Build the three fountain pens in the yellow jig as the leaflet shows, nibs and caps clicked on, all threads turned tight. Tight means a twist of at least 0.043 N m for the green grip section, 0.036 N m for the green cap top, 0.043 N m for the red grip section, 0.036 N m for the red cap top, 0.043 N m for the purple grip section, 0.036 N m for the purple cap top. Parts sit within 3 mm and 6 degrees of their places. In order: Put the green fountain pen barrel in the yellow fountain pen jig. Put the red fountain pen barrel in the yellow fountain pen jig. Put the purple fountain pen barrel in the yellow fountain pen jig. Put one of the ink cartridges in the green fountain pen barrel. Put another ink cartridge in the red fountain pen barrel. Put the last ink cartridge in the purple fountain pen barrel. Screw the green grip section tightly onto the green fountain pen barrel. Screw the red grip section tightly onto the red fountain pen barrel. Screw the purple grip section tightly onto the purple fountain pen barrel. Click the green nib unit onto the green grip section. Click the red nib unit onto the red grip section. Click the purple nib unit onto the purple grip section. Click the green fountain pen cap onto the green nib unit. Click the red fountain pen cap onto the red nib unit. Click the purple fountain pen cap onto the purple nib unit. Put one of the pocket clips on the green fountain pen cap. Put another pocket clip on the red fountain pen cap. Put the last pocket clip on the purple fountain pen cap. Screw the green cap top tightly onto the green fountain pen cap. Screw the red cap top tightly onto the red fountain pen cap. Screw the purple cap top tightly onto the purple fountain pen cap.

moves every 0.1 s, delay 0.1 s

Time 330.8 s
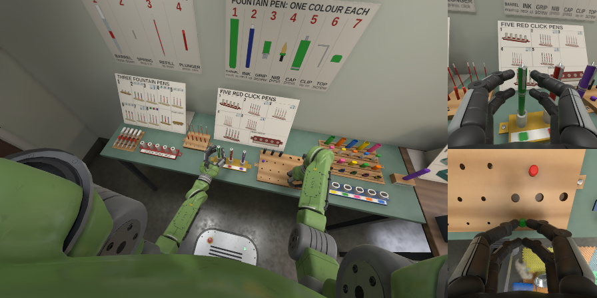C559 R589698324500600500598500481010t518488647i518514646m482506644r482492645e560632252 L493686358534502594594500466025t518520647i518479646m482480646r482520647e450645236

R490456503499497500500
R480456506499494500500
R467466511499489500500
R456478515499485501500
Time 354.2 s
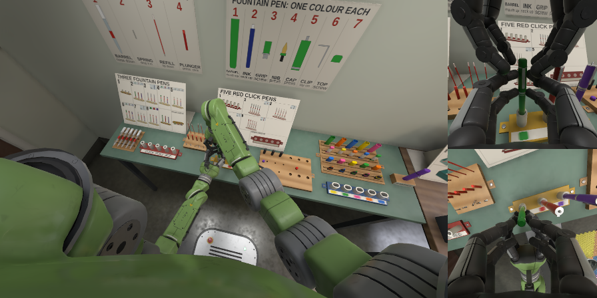C559 R492674355500600501594500465022t518481647i518519647m482519647r482481646e527615286 L493686358534502594594500466010t519513646i518487646m482487646r482513646e451645236

R509499499500446500500
R508499501500447500500
R508500502500447500500
R506499503501457500500
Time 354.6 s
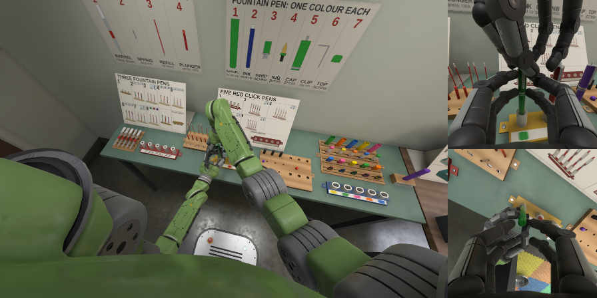C559 R496674355500600500586500551022t518481647i518519647m482519647r482481646e529613286 L493686358534502594594500466010t519513646i518487646m482487646r482513646e451645236

R504499501500477500500
R502499499500492500500
R501499499
hold
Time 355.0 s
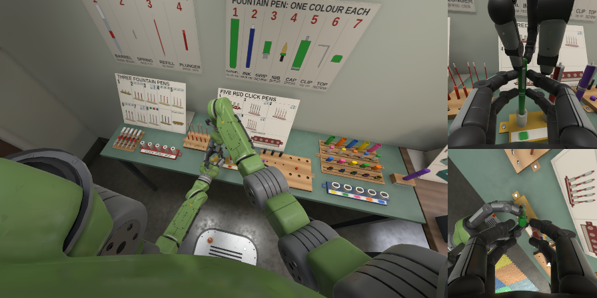C559 R497674356500600500566500575022t518481647i518519647m482519647r482481646e530612286 L493686358534502594594500466010t519513646i518487646m482487646r482513646e451645236

hold
R500499499500501500500t500505500i500495500m500495500r500504500
R500499500500502500500
Rt500505500i500495500m500495500r500504500
Rt500505500i500495500m500495500r500504500
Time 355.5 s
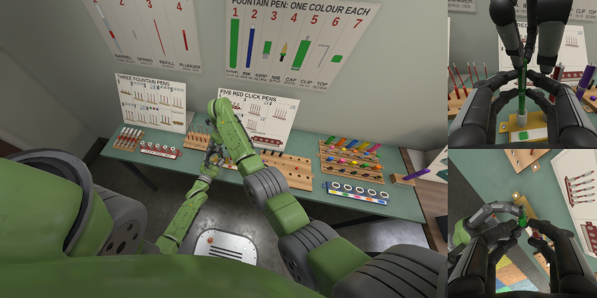C559 R497674356500600500567500574014t518486647i518516647m482515647r482484646e529612286 L493686358534502594594500466010t519513646i518487646m482487646r482513646e451645236

Rt500502500i500495500m500495500r500504500
R500499498500504500500t500499500i500499500r500504501
R498499496500522500500t500504498i500494497m500496498r500503498
R495499495500542500500t500509496i500489495m500492496r500508496
